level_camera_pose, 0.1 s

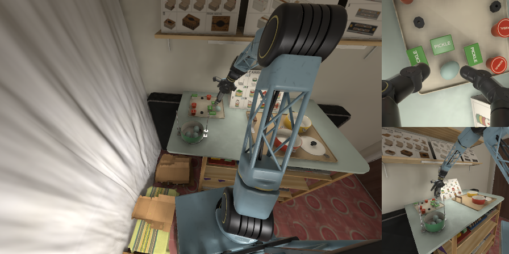R 199 561 788, -27 94 20, 34 -10 93, 44, tips 0 -35 176, 30 125 157, 0 33 178, -30 125 157. Base. Camera 697, 0 74 67, 100 0 0
R550640447473594520534490593044t500500500i500500500m500500500r500500500 B500500500

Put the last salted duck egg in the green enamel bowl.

R555650451468592521544495590044
